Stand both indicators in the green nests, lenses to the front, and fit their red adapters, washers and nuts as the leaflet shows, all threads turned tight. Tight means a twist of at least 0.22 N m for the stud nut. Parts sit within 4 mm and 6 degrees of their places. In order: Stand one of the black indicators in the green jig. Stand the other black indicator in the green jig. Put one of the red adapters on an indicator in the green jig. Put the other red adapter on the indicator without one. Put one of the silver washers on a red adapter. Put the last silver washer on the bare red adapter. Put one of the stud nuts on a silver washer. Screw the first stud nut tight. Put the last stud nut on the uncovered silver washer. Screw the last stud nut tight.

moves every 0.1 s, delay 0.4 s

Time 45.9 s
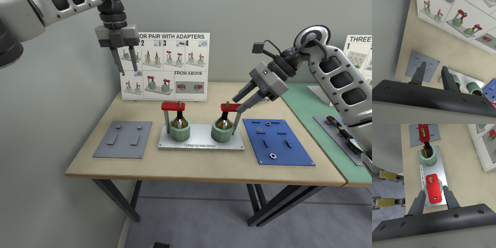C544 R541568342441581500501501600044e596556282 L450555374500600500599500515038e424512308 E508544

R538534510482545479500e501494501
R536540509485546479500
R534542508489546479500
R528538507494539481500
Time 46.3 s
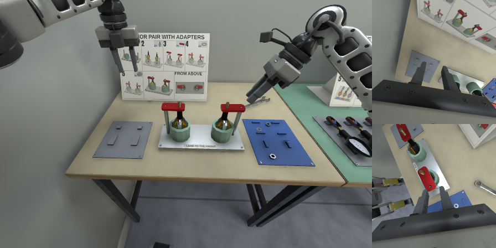C544 R552565345454589502536517592028e600547282 L450556374500600500599500515038e424512308 E508544

R520528505497528486500
R512516503499517492500
R505506501
hold
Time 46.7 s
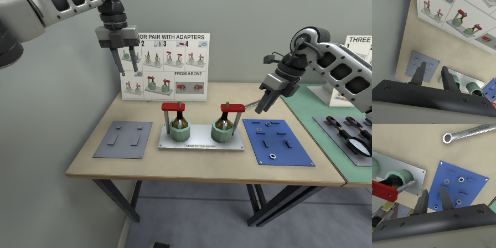C544 R568582349486599500590513542028e599546283 L450556374500600500599500515038e424512308 E508544

hold
hold
hold
hold
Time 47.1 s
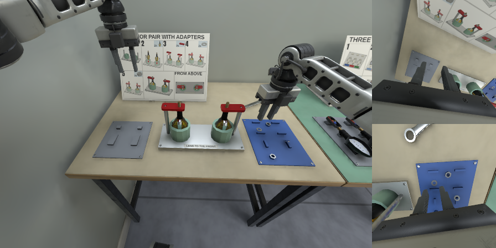C544 R574590350500600499599500514028e598547283 L450556374500600500599500515038e424512308 E508544

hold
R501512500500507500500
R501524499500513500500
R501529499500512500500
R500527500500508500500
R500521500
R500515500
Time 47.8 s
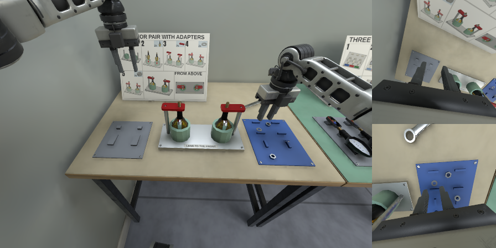C544 R574592350500600500599500511028e598548283 L450556374500600500599500515038e424512308 E508544

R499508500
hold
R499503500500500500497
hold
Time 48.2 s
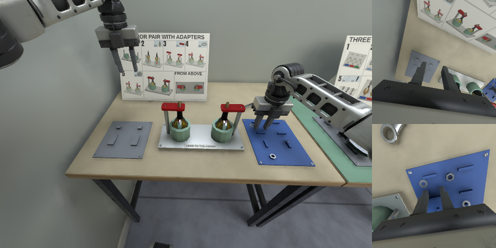C544 R574603350500600500600500498028e597553282 L450556374500600500599500515038e424512308 E508544

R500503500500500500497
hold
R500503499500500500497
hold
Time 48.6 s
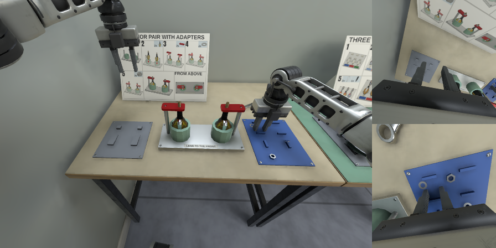C544 R574605350500600500600500498025e597554282 L450556374500600500599500515038e424512308 E508544

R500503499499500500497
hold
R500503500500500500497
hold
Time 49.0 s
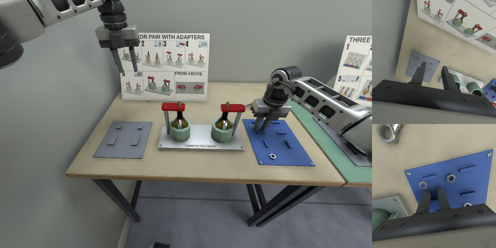C544 R574605350500600500600500498019e597554282 L450556374500600500599500515038e424512308 E508544

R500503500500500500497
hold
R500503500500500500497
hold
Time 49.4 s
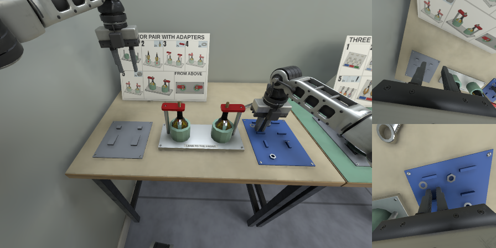C544 R574605350500600500600500497013e597554282 L450556374500600500599500515038e424512308 E508544

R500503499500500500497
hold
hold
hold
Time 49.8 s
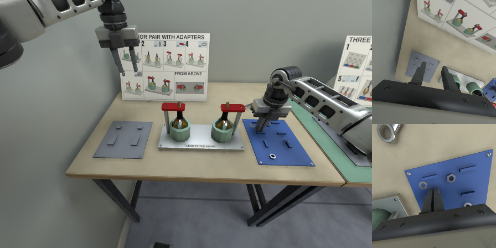C544 R574605350500600500600500497002e597554282 L450556374500600500599500515038e424512308 E508544

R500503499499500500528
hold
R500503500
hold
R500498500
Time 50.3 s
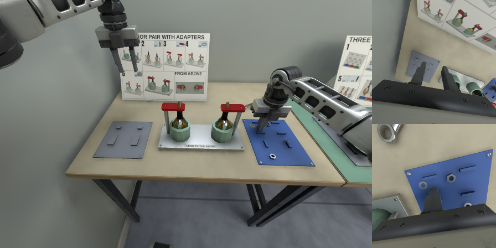C544 R574605350500600501600500497000e597554282 L450556374500600500599500515038e424512308 E508544

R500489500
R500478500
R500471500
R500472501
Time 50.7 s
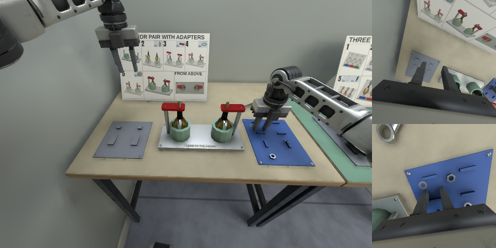C544 R574605350500600500600500497028e597554282 L450556374500600500599500515038e424512308 E508544

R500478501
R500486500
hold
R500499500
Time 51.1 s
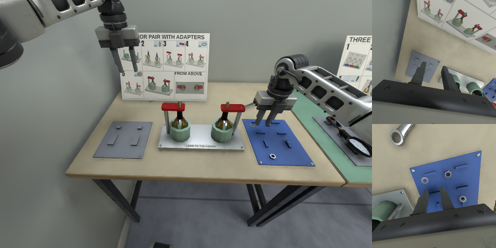C544 R574595350500600500600500497028e598551283 L450556374500600500599500515038e424512308 E508544

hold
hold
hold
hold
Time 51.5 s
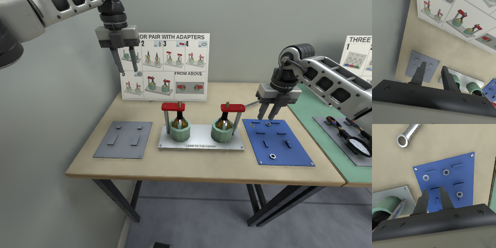C544 R574590350500600500600500497028e598548283 L450556374500600500599500515038e424512308 E508544

hold
R495506506500505500500
R490512511500509500500
R488518513500511500500
R490522512500511500500
R494523507500507500500
R498521503
R500516500
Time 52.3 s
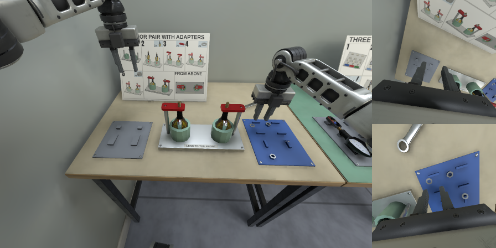C544 R571594353500600500599500488028e595548285 L450556374500600500599500515038e424512308 E508544

R500511500501500500500
R500506500
hold
hold
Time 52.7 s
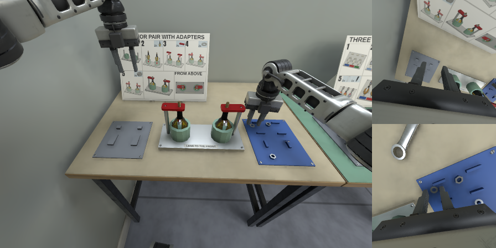C544 R569603356500600499598500480028e590551287 L450556374500600500599500515038e424512308 E508544

R500503500500500500497
hold
R500503500500500500497
hold
R500503500500500500497
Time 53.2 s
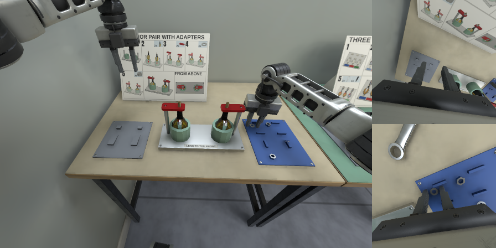C544 R569605356500600500598500480028e590553287 L450556374500600500599500515038e424512308 E508544

hold
R500503500500500500497
hold
hold
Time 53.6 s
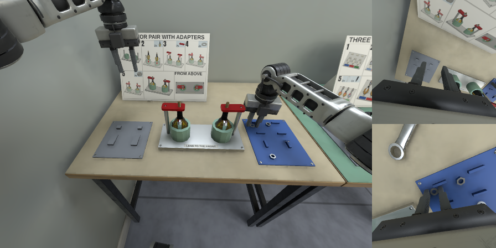C544 R569605356500600500598500480022e590553287 L450556374500600500599500515038e424512308 E508544

hold
R500491500
R498478500499501500500
R489464502500505500500
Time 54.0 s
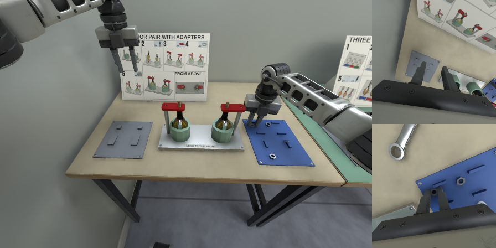C544 R569605356500600500598500480018e590553287 L450556374500600500599500515038e424512308 E508544

R479456504500509500500
R472451506500512500500
R468450506500514500500
R464450505500514500500
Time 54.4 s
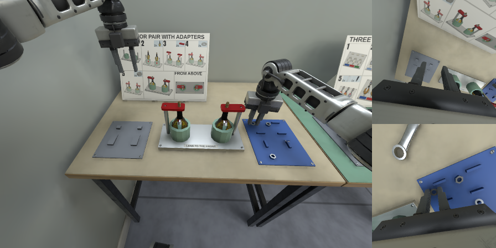C544 R568600356500600500598500479018e590551287 L450556374500600500599500515038e424512308 E508544

R461453503500513500500
R456458498500508500500e474465509 Le500501500
R451465493500503500500e475465506
R448475488500499500500e475473504
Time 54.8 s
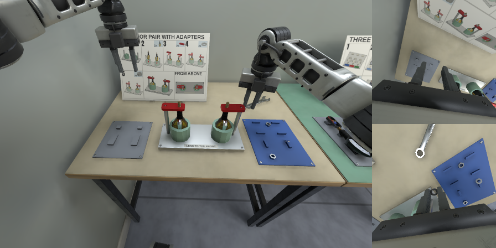C544 R557580358500600500593500463018e583541293 L450556374500600500599500515038e424512308 E508544

R444485484500494500500e475480502
R443493480500489500500e476486501
R444499478500486501500
R447502478499486501500
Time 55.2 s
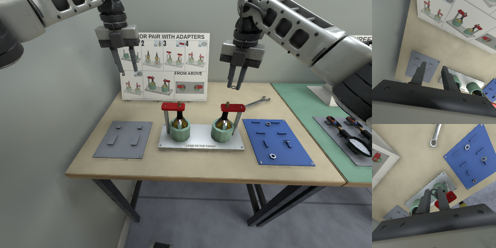C544 R538561357500600500587500451018e571526297 L450555374500600500599500515038e424512308 E508544

R452502480499487500500
R464502485500490500500
R476502490500493501500e488493498
R489501495500496501500
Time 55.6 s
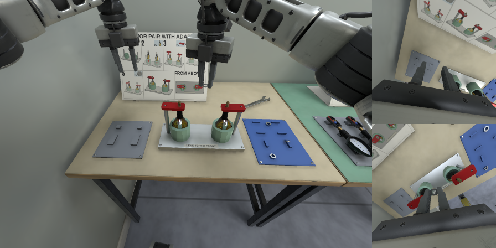C544 R516556350501600500592500461018e560520297 L450555374500600500599500515038e424512308 E508544

R497499499
hold
R500500500
hold
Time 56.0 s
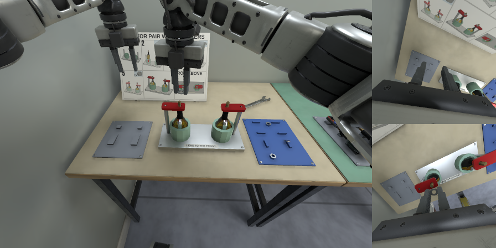C544 R496557342500600500598500479018e550519297 L450555374500600500599500515038e424512308 E508544

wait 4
R500509502
R501518504
R501519503
R500514502
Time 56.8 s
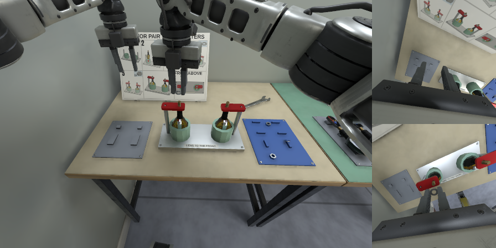C544 R496557341500600500598500480018e550518297 L450555374500600500599500515038e424512308 E508544

R500512501
R500512501
R500512501
R500510500
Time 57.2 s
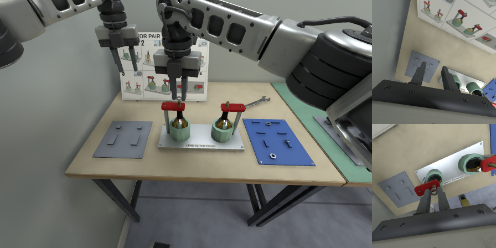C544 R496564343500600500598500480018e551521297 L450555374500600500599500515038e424512308 E508544

R500505500
R500502500
hold
hold
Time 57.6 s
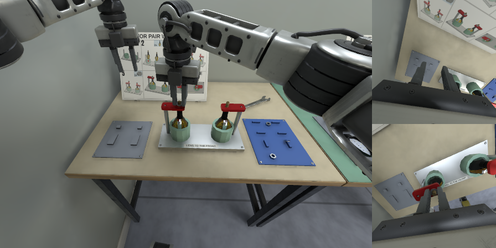C544 R496569343500600500598500480018e551524298 L450555374500600500599500515038e424512308 E508544

R500501500500500500510
hold
hold
hold
R501495500
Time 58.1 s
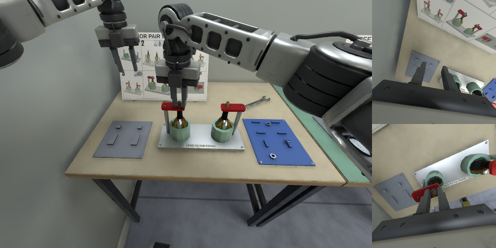C544 R496570343500600500598500480018e551525298 L450555374500600500599500515038e424512308 E508544

R501485500
R507479500
R518480499499498500500
R533485500498497500500
R548489499497496500500
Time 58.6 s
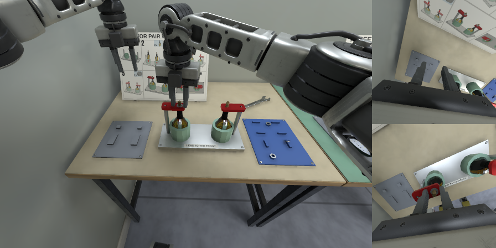C544 R496570343500600500598500480028e551524298 L450555374500600500599500515038e424512308 E508544

R557493499497495500500e546493495
R561495499497494499500e545492492
R561500498496494499500e543491488
R561508497495495500500e540497488
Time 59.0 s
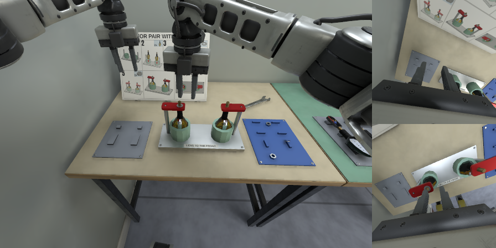C544 R502561343500600499598500482028e558520298 L450555374500600500599500515038e424512308 E508544

R560514497494495500500
R559520497494495499500
R556524497494495499500
R555527497493496500500
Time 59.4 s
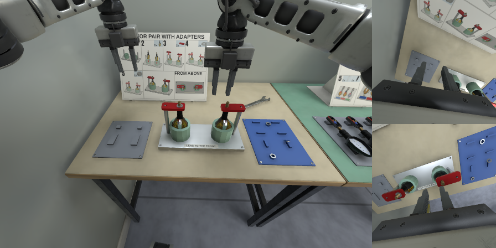C544 R530559342501600494600499491028e578517294 L450555374500600500599500515038e424512308 E508544

R554530497493496500500
R553532497494496500500
R551531497494496500500
R547529497494497500500
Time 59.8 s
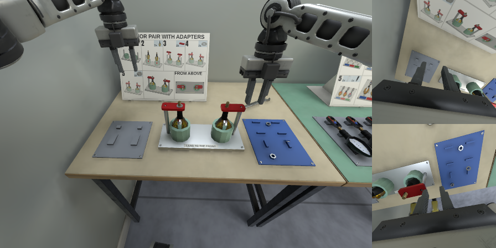C544 R553566341502599486600498498028e593522288 L450555374500600500599500515038e424512308 E508544

R539524497495497500500
R528517498497498500500
R516510499498499500500
R506504500
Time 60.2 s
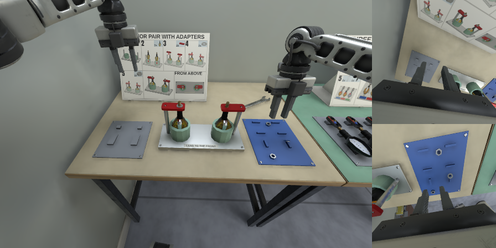C544 R579581340502597475600499505028e600528284 L450555374500600500599500515038e424512308 E508544

hold
R500499500
hold
hold
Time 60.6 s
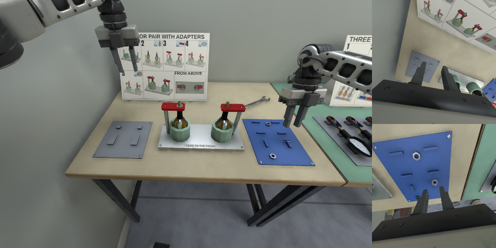C544 R592589339502595470600500508028e600532284 L450555374500600500599500515038e424512308 E508544

hold
hold
R500511496
R500522492
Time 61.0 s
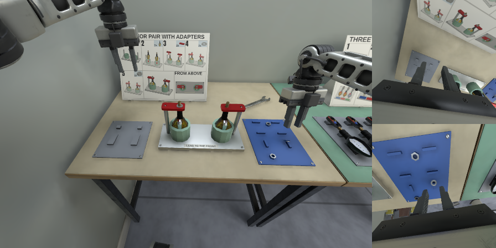C544 R593589339503595469600500508028e600532284 L450555374500600500599500515038e424512308 E508544

R501528491
R501526492
R500521493
R500514495
hold
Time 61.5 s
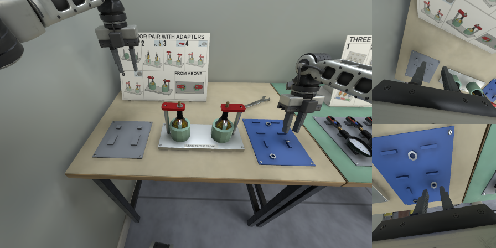C544 R593595336503595469600500508028e602534283 L450555374500600500599500515038e424512308 E508544

R500502500
R500500500500500500497
R500500500
R500500500500500500497
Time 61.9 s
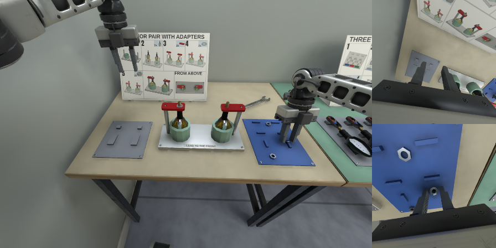C544 R593603334503595469600500508028e604538281 L450555374500600500599500515038e424512308 E508544

hold
R500500500500500500497
hold
R500500500500500500497
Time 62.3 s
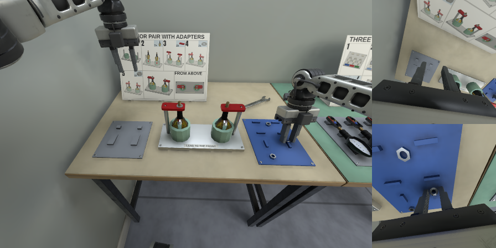C544 R593603334503595469600500508022e604539281 L450555374500600500599500515038e424512308 E508544

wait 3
R499488500
R496475501501500500500
R484466502503500500500
R471462502504500501500
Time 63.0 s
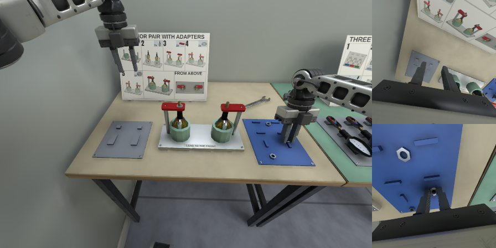C544 R593603334503595469600500508019e604539281 L450555374500600500599500515038e424512308 E508544

R461458503506500501500
R455458504508500501500
R450460504509500501500
R448462505512500501500
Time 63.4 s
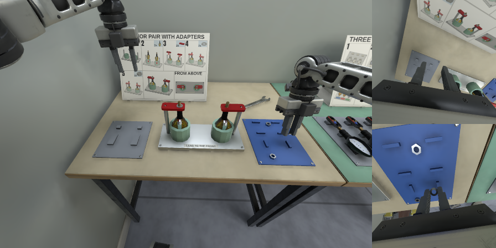C544 R588592334503596472600500508019e605535280 L450555374500600500599500515038e424512308 E508544

R446466507516500501500e491482505
R444471507519500502500e490482505
R445476508521500502500
R448480508521500502500
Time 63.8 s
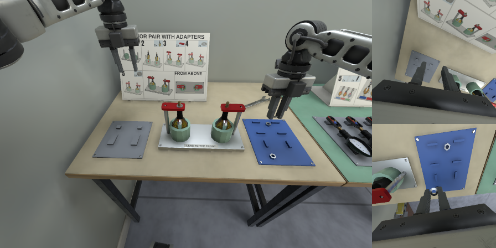C544 R567574336501599485600500508019e603527282 L450555374500600500599500515038e424512308 E508544

R460485506517500502500
R474489504512500502500
R487495502
hold
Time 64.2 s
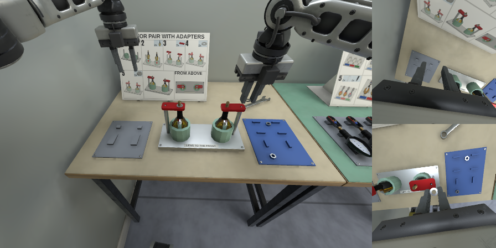C544 R543561339500599516600499508019e599519284 L450555374500600500599500515038e424512308 E508544

hold
hold
hold
hold
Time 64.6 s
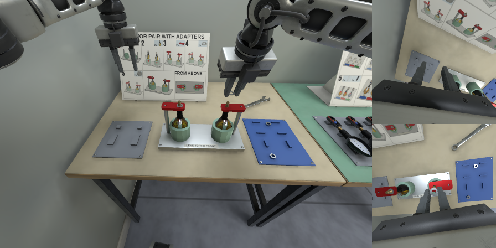C544 R533558341498595530600500508019e595517286 L450555374500600500599500515038e424512308 E508544

R500500500501500500500
hold
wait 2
R500508502
R500515504
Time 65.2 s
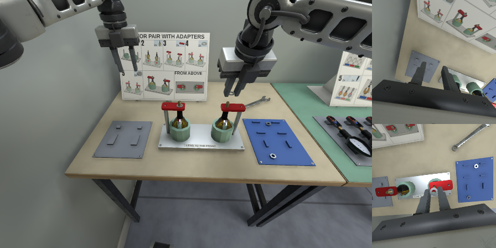C544 R533558341498595530600500508019e595517286 L450555374500600500599500515038e424512308 E508544

R500516505
R499513503
R499512501
R500512500
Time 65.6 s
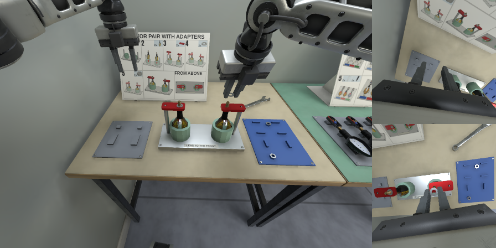C544 R533559341498595530600500508019e595518286 L450555374500600500599500515038e424512308 E508544

R501510500
R500509500
R500508500
R500506500499500500500
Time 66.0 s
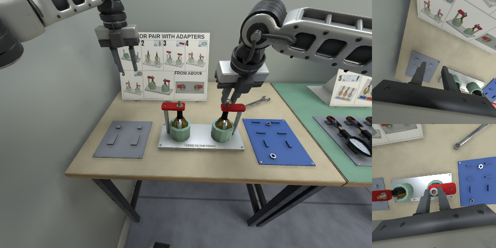C544 R533566342498595530600500508019e595521287 L450555374500600500599500515038e424512308 E508544

hold
R500501500499500500497
hold
R500500500500500500510
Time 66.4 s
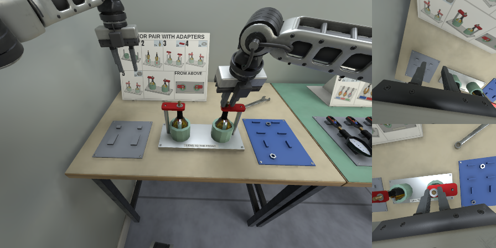C544 R533569342497595531600500508018e595522287 L450555374500600500599500515038e424512308 E508544

hold
hold
hold
R501499500
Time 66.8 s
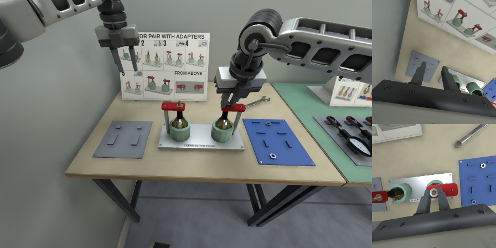C544 R533569342497595530600500508018e595523287 L450555374500600500599500515038e424512308 E508544

R501491500
R501483500500499500500
R506484496498498498500
R514491491496495496497
R524502485494490495500
